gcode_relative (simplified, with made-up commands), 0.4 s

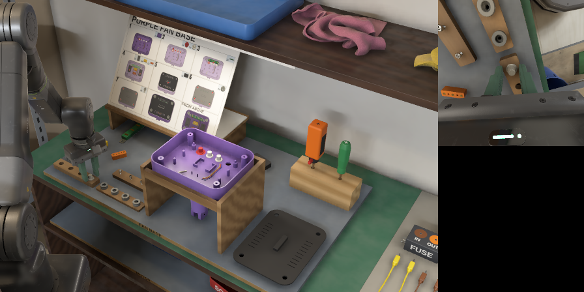R 520 -62 827, 0 0 -100, -65 76 0, 26. Camera -757 -458 1908, 79 1 -61, 1 -100 -1

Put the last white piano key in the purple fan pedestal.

G91 G1 X0.0 Y0.8 Z-0.2 A0.0 B0.0 C0.0 S0.4
